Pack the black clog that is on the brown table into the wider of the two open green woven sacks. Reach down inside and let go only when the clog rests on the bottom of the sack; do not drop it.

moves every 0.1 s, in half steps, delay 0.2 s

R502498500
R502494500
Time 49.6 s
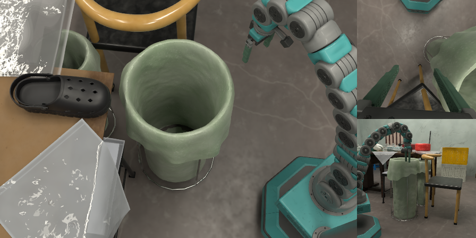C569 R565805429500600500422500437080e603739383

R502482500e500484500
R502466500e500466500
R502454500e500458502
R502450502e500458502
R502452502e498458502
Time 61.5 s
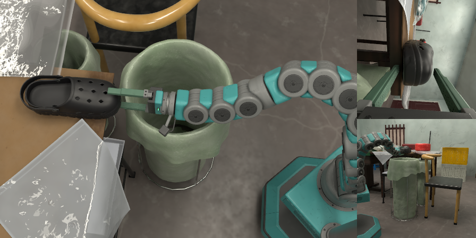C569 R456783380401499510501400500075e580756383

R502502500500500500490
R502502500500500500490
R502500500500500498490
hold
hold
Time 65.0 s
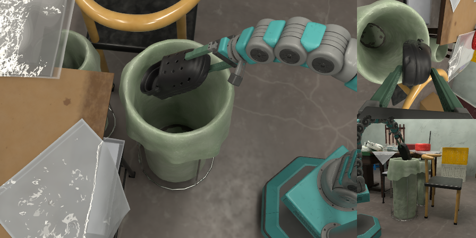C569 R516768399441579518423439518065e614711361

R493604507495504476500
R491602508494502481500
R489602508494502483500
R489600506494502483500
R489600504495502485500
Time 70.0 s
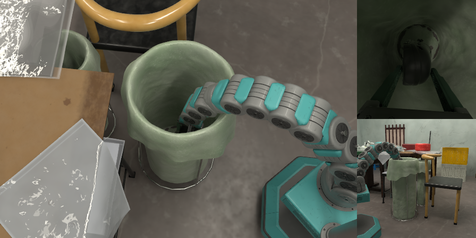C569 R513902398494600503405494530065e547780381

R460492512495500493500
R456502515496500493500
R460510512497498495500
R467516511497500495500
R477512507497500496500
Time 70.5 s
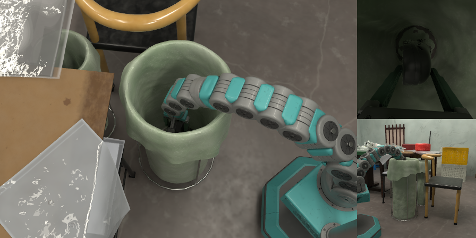C569 R502900401503600498404503529065e539784385

R485514505498500498500
R493506504
hold
hold
R507504496
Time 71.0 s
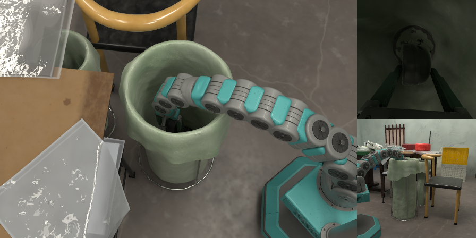C569 R497904403505600496405506529065e534792387

R515514495500500502500
R521522494503500504500
R521524494503500504500
R523524493503500504500
R525526493503500505500
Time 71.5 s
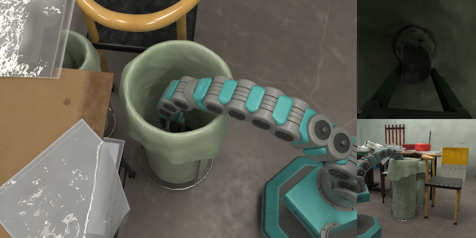C569 R500908402503600498404503529065e535792387

R525524493503502505500
R527524493503502505500
R525522493503500505500
R523518493501500504500
R519514494501500504500
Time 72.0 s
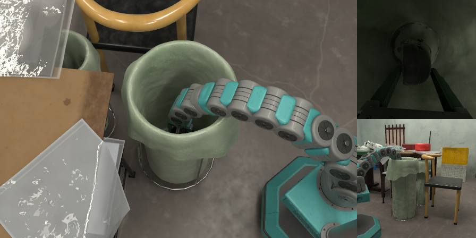C569 R507916400497600501405497530065e538794385

R515508495
R509502496
R504498499
hold
hold
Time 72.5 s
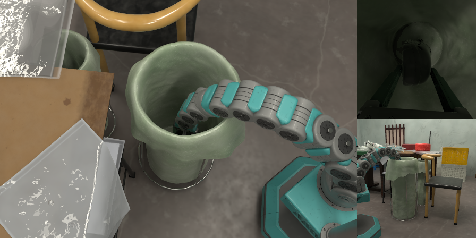C569 R511919399495600502405495530065e540795385

hold
hold
R500498500
hold
R500498500
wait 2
R502498498502500502500
R505502497503502504500
R508502498
R510502498
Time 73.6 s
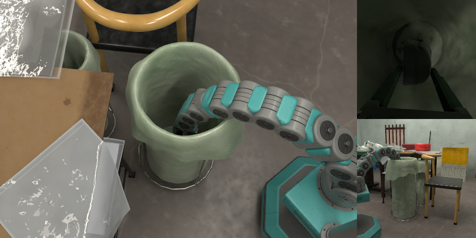C569 R511920398494600503405494530065e540795384

R508502498500500502500
R507502496
R500496500500500500500
R498496500500500500500
R498498502
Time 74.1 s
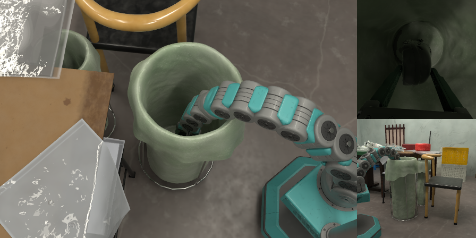C569 R513921398493600504405492531065e541795384

hold
hold
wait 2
R500498500500500500515
R500498500502500502500
hold
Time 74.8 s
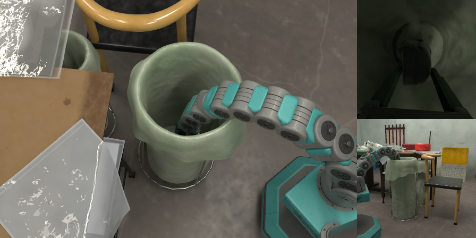C569 R512921398493600504405492531065e541796384

hold
hold
hold
hold
R502486498498500498500
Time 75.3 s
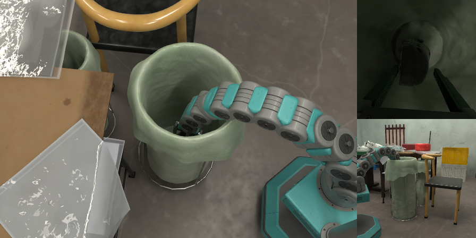C569 R512921398493600504405492531080e541796384

R504470497497500495500
R504456499496500493500
R505446497496500491500
R505440497496500491500
R505440497496500491500
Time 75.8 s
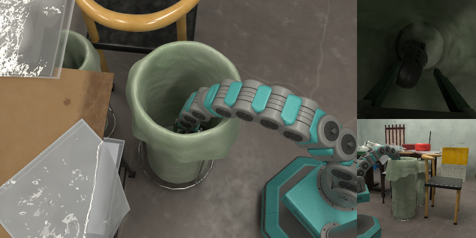C569 R513914398497600502405496531080e542791383

R504436499497500495500
R504432497497500495500
R502424498
R502418498499500496500
R502408500
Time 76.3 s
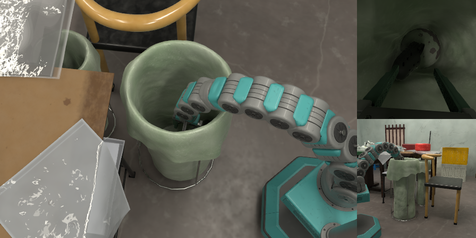C569 R514896397503600500405503531080e545778382

R502400500
R500396500
R502394500500500502500
R504392499501500504500
R505396497501500504500
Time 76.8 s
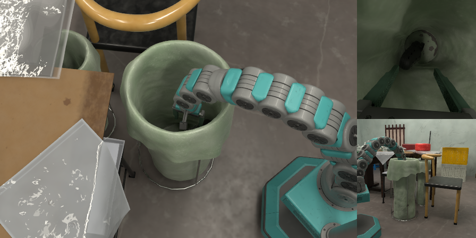C569 R514870397503600500405503531080e552761377

R504396497503500504500
R506394499503500505500
R506394499503500505500
R505394497503500505500
R505396497504500507500
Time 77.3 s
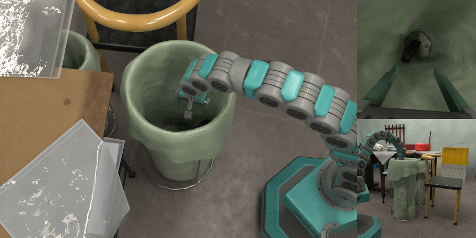C569 R515840396498600502405497531080e564742371

R509396496502500508500
R507394496502500508500
R507394496504500507500
R507400496504500509500
R509404496504500509500
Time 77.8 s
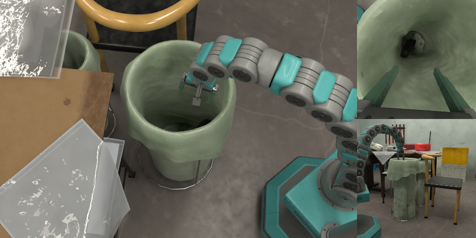C569 R517811395490599505405489530080e576728366

R510412498504500507500
R508424498504500507500
R507452496
hold
hold
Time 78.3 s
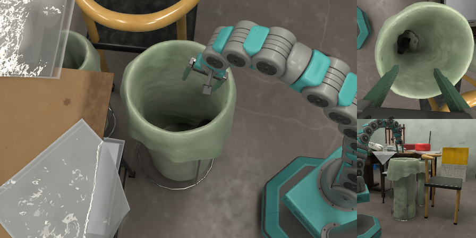C569 R519788394483598509407481530080e585718362

hold
hold
hold
hold
hold
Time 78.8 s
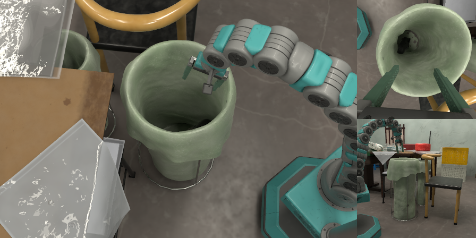C569 R519787394483598509406481530080e586718361

hold
hold
hold
hold
hold
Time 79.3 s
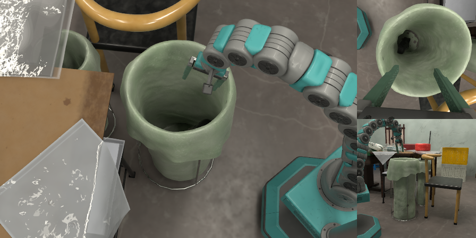C569 R519787394483598509406481530080e586718361

done
